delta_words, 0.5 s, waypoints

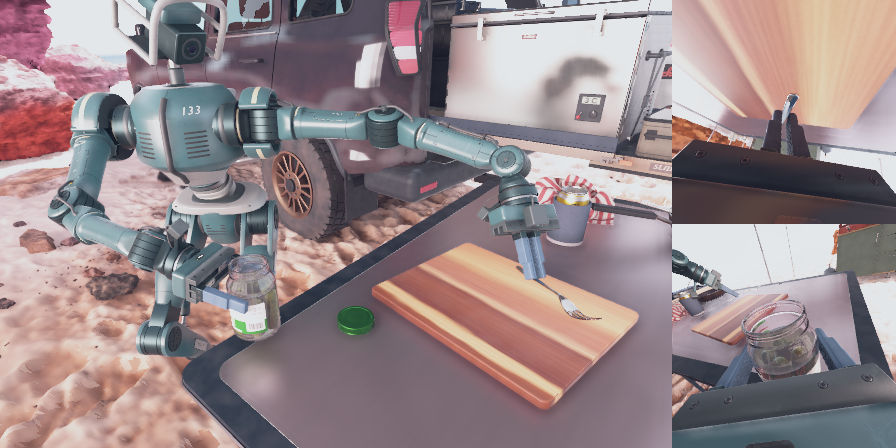R -148 367 557, 92 21 -32, -33 1 -94, 80. L 340 389 616, 7 78 -62, 97 9 22, 8. Camera 464, -2 41 91, 100 4 0

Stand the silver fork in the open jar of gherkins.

R up 2 tipaway 0 close 10 L left 42 up 82 near 4 tipnear 1 ccw 15 tipleft 27 close 8
